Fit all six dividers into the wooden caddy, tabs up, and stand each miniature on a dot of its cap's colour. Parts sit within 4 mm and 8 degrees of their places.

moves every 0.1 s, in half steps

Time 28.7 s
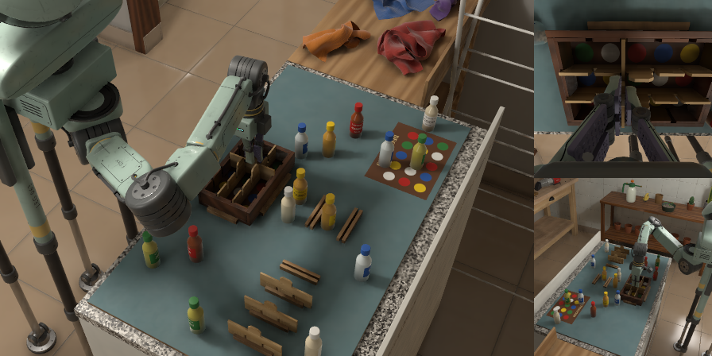C549 R490802528501600500450501413003e449749447

R500512500
R500506500500500500500
hold
hold
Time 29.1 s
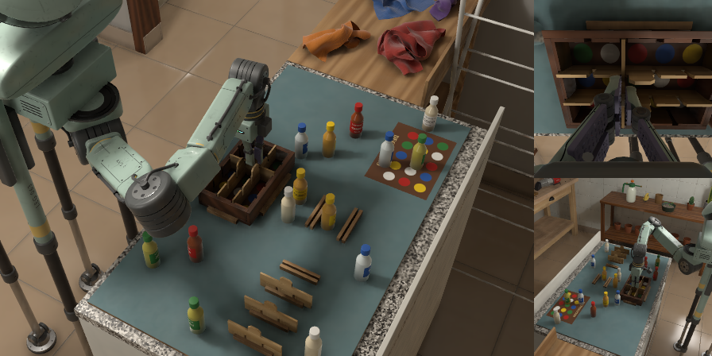C549 R490803528501600501450501413003e449749447

hold
R500502500500500500514
hold
hold
hold
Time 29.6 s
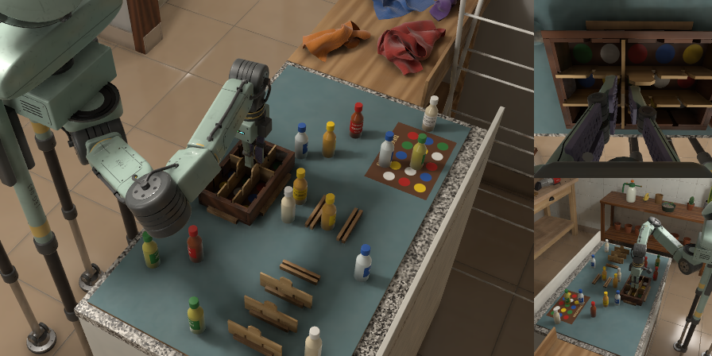C549 R490804528501600501450501413018e449749447

hold
hold
R500488500
R500470500
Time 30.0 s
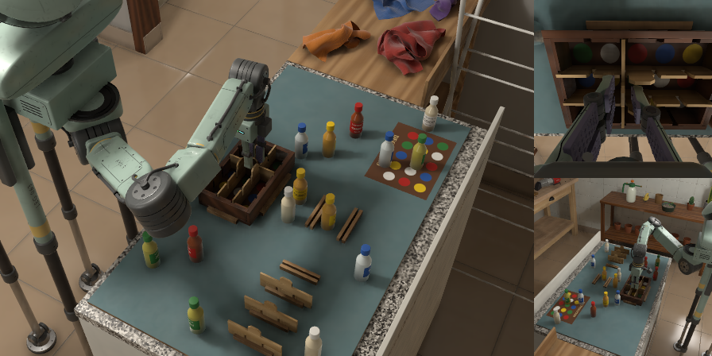C549 R490803528501600501450501413020e449749447

R500454496
R504440486
R509444465
R515460435e459498478
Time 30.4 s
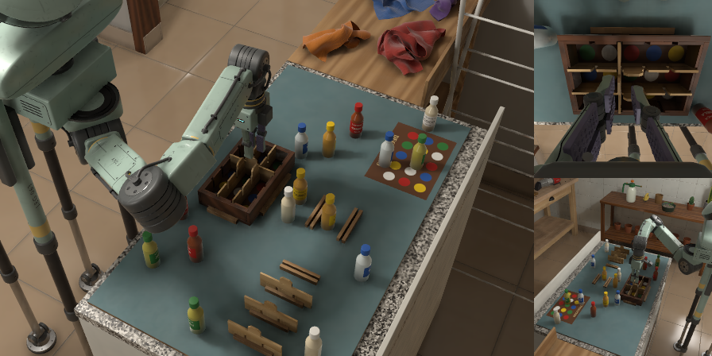C549 R490793526501600501450501413020e446746446

R520482413
R523492401
R524500399e447522471
R523502397e439494480
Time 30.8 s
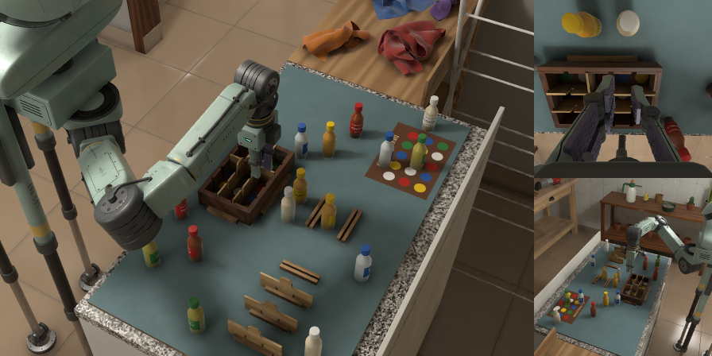C549 R495789504501600501450501413020e435750440

R523500397e444490484
R524498397e458504486
R524502397e469516487
R525502395e468498493
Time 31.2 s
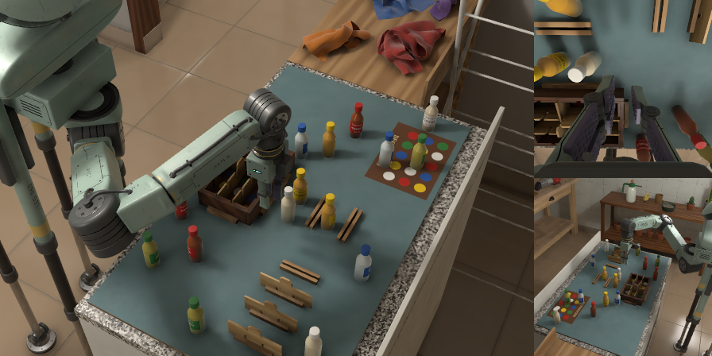C549 R500789482501600501450501413020e425751436

R523500397e468482499
R522498398e478488499
R524500399498500499500e491506496
R526502400e499508497
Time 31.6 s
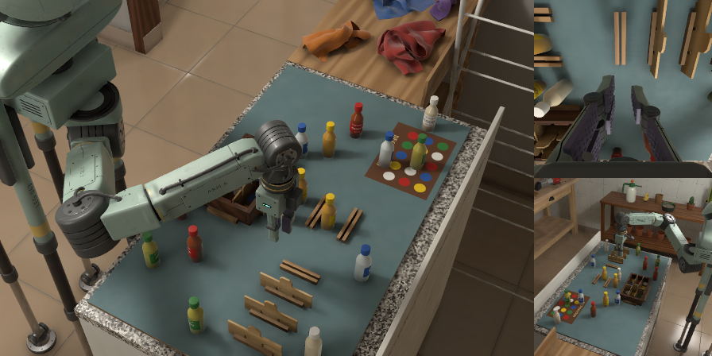C549 R504789460500600501450501413020e420749436

R522510409
R517522431
R513530455
R507528479
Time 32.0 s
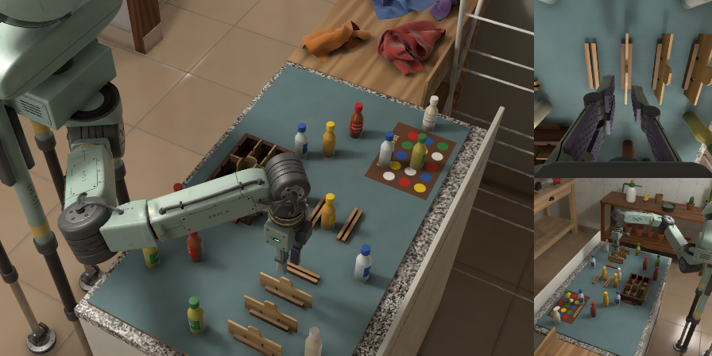C549 R508792445500600501450501413020e420753435

R502518494
hold
hold
hold
hold
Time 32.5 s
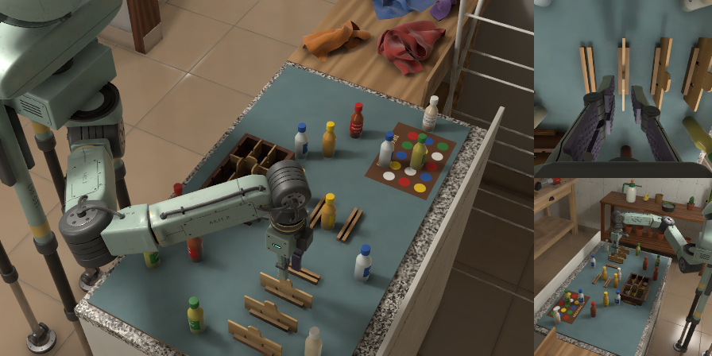C549 R508795444501600501450501413020e420754434

hold
R499500502
hold
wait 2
R500514500
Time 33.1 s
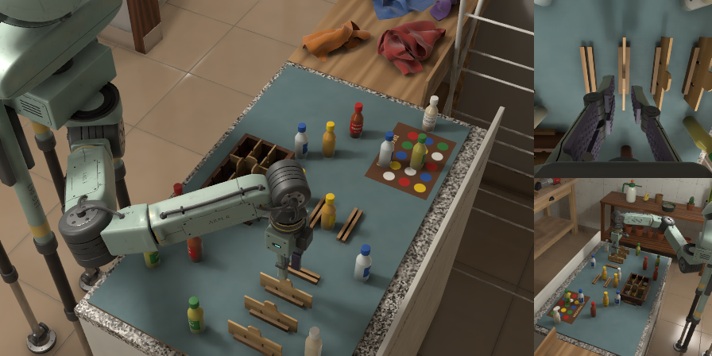C549 R508795444501600500450501413020e420754434

R500532500
R500544500
R498544499e493516495
R498532499
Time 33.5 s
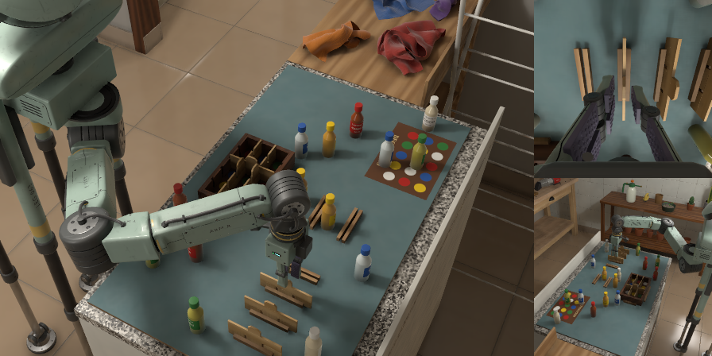C549 R508803444500600500450501413020e419758433

R500520500500500500480
R500510500
R500504500
hold
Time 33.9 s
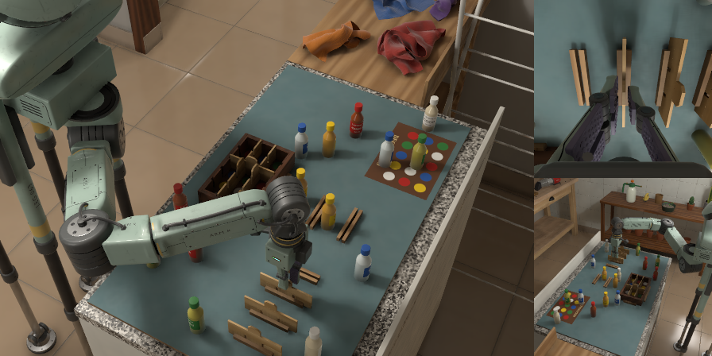C549 R508806444500600501450501413011e419759433

hold
hold
hold
hold
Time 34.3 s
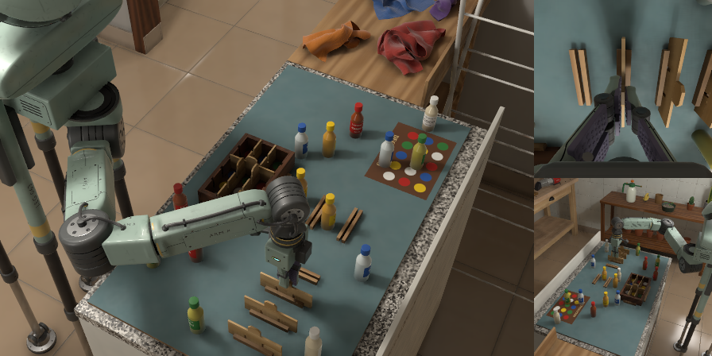C549 R508806444500600500450501413003e419759433

R500482500
R500460500
R499434508
R498418519e510456513
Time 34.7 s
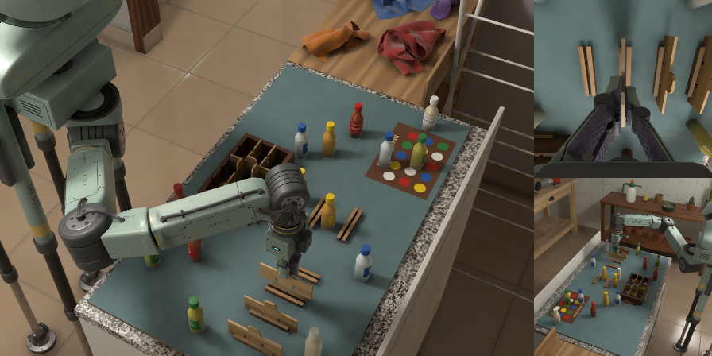C549 R508796445501600500450501413003e420756434

R495414537498500499500e506448516
R491420557e506452516
R487434575e506460516
R485450590500500500500e507466514
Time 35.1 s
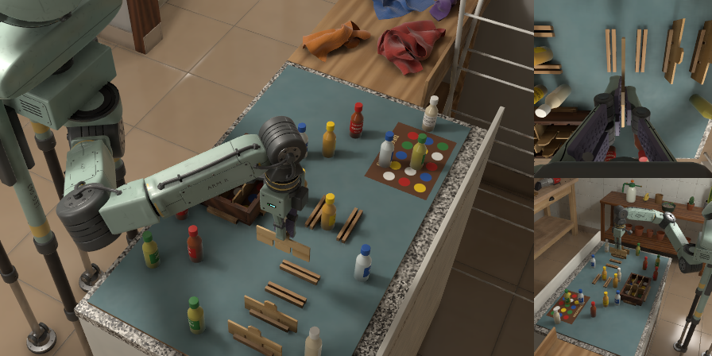C549 R506780458502600499450500413003e421746437

R483472595501500498500e508474512
R483486600501500498500e510478511
R484496604501500498500e514480513
R485500607499500497500
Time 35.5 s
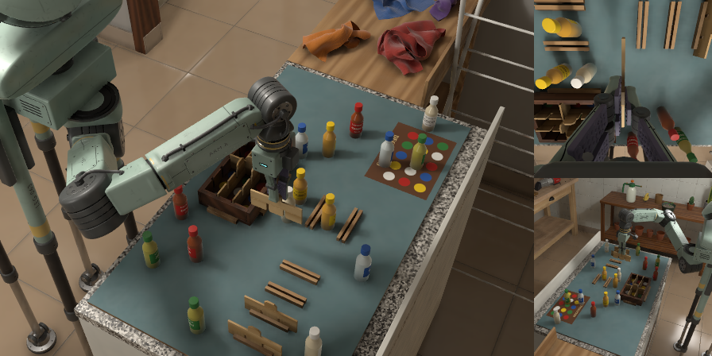C549 R503777480503600498450500413003e423740440

R484500604
R482500603501500498500
R484502602e543492516
R484500602501498498500e556502517
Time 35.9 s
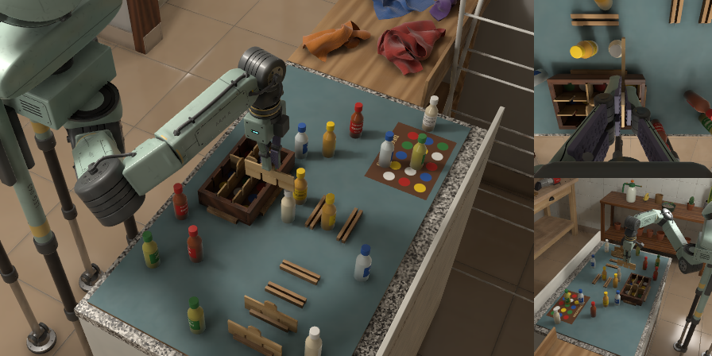C549 R499777502505600497450500413003e430736444

R484500604501498498500
R483502606501500498500e563494531
R483504606501500498500e571500537
R483510600501500498500e575510539
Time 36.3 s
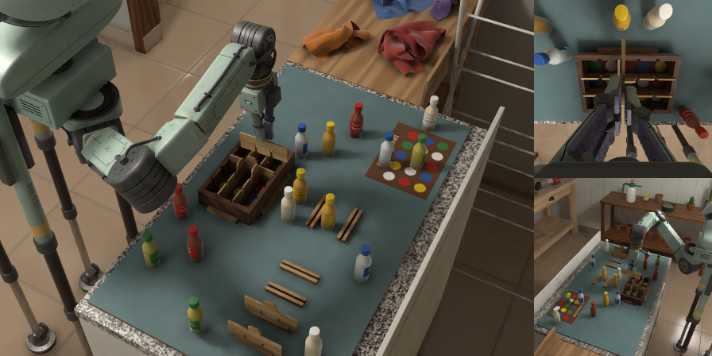C549 R496777521506600497451500413003e444735450

R486528588501500498500e574522536
R490546570501500498500e557520529
R493548541501500498500e530514515
R496536520
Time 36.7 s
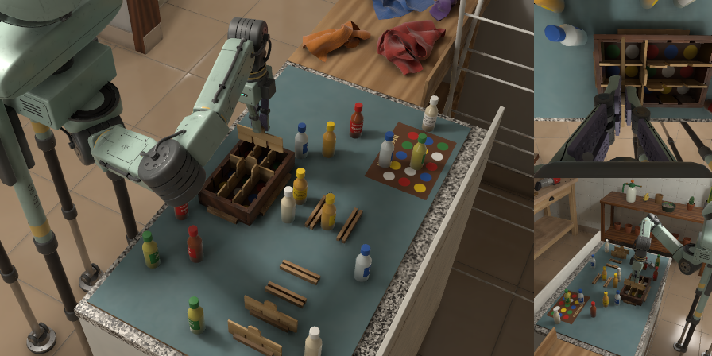C549 R494786537508600496451500413003e456738456

R499522506
R500514500
hold
hold
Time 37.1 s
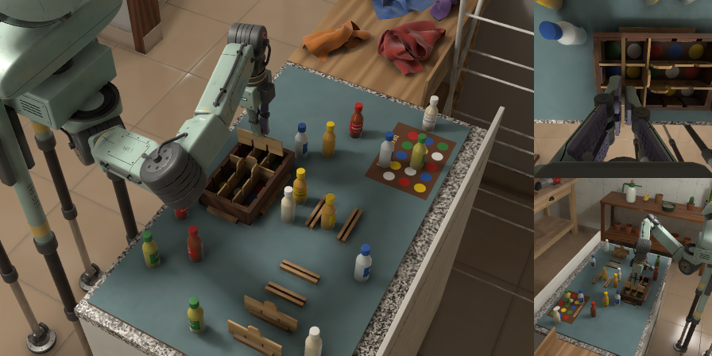C549 R494789537508600497451501413003e456740456

R500500500
hold
R500502500
R500512500
R500522500
R500526500
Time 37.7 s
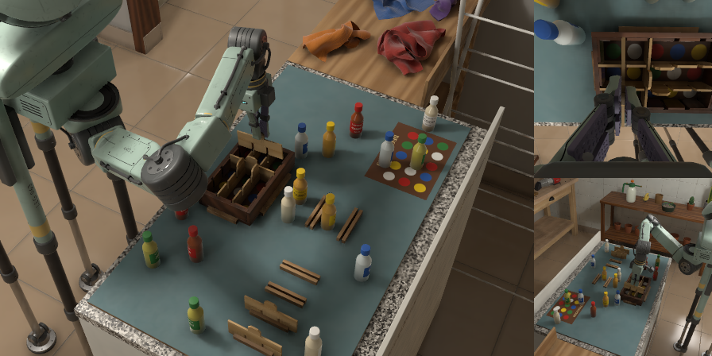C549 R494792537508600497451501413003e457741456

R497522501
R497520503
R497520501501500503500
R503524499504500506500
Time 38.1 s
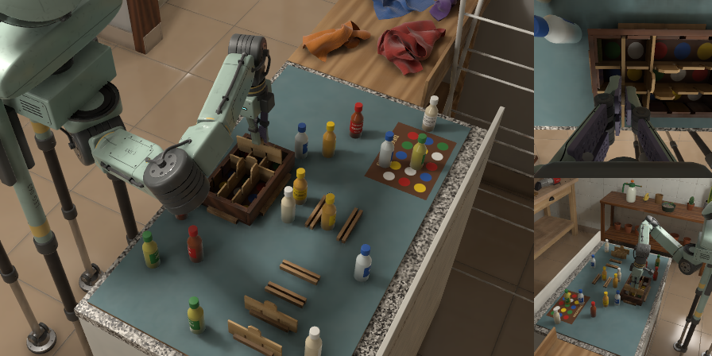C549 R494796537507600497451501413003e457743455

R506526496505500509500
R506528496505500509500
R503526497504500506500
R503520499
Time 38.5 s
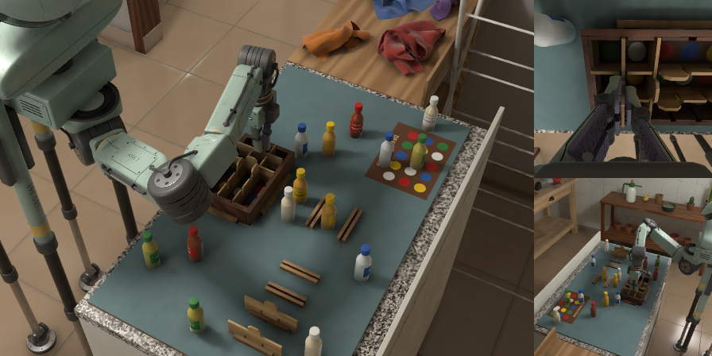C549 R495802537501600501450501413003e459748454

R503512499
R500506500
hold
hold
R500500500
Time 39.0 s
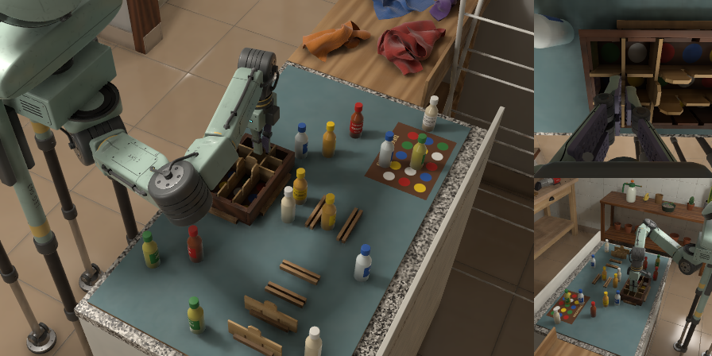C549 R495803537501600501450501413003e459749453

R500500500499500502514
hold
hold
hold
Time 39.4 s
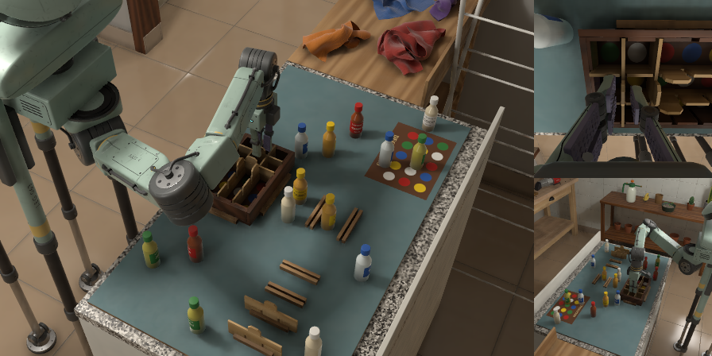C549 R495803537500600500450500413020e459749454

R500498500
R500480500
R501460498e492478503
R501444487500490500500e486478498
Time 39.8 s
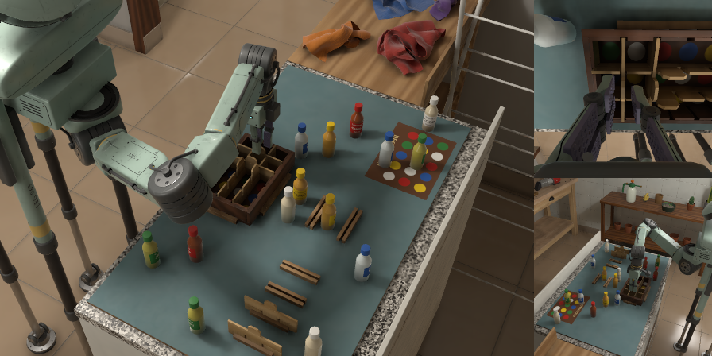C549 R495801537500600500450501413020e458747454

R501438472500476500500
R503454451500458500500
R504476434500444500500e467530464
R505490424500436500500e452518460
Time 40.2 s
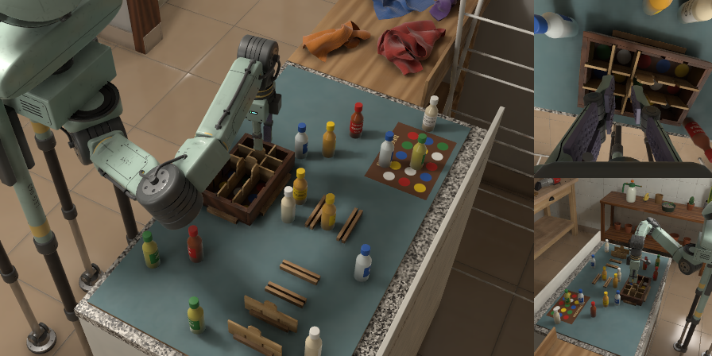C549 R495790529501600501471501404020e453749449

R505498422500434500500e440500463
R505500422499434502500e443500467
R505500424497436501500e448502473
R506500424498436499500e447500475
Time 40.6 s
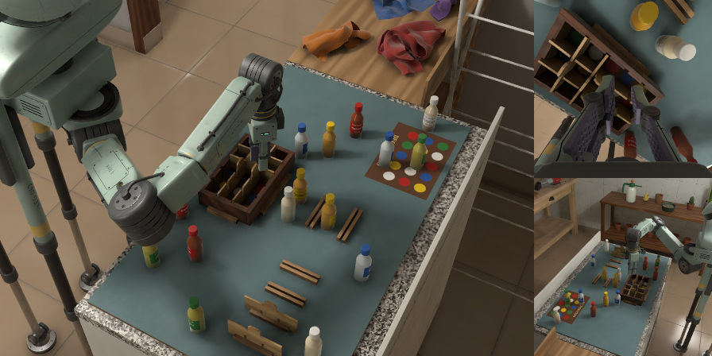C549 R496789513500600501518501402020e441750442

R505500424498434499500e444494478
R505500424500434500500e450502481
R505500424500434500500e449500482
R505502424498434499500e456504486
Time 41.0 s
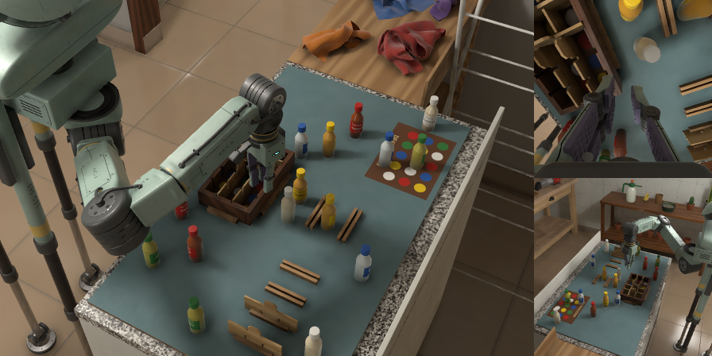C549 R497789494500600501566501425020e429750438

R505500424498434499500e456494490
R505500424498432499500e463502491
R505498424498434499500e462496492
R506500426500436500500e466496494
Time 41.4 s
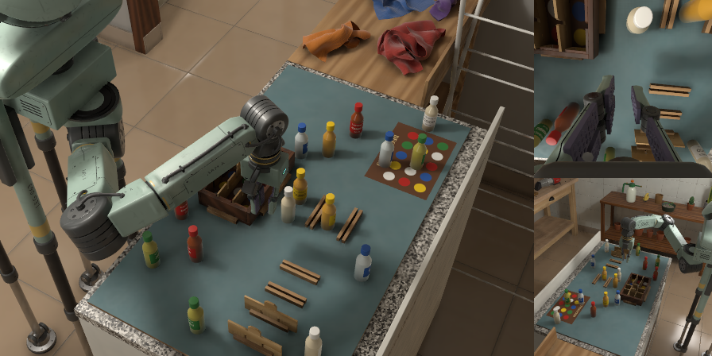C549 R498789478500600501593500464020e421750436

R506500424500434500500e468490497
R505500424498434499500e476502496
R505500424498436499500e477500497
R505500424498434499500e479498498
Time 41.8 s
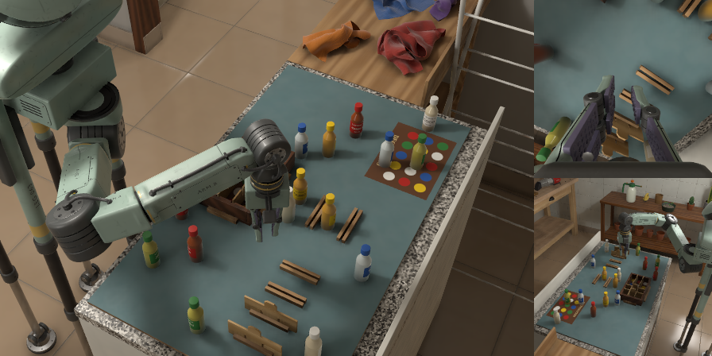C549 R498789462499600501599501511020e415750435

R506500426498434499500e486506496
R504500425500434500500e490502498
R505500424500434500500e487494501
R505500424498434499500e494502499
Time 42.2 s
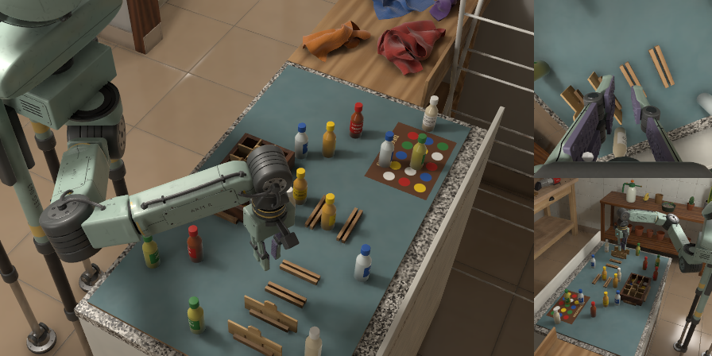C549 R499789445499600501583500556020e412750435

R505504428498436499500e500516496
R506516435500444500500e503526493
R504526450500456500500e503528493
R504528471498474499500e498520495
